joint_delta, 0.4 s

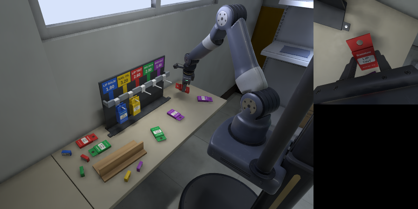R joints 20 47 88 -2 32 -53, 539 -175 86, 19 -9 -98, 55 -81 19, 49. Torso joints 541. Base. Camera -53 747 737, 54 -60 -59, -73 -68 2

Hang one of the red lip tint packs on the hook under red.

R404384778590149712496 B500500500
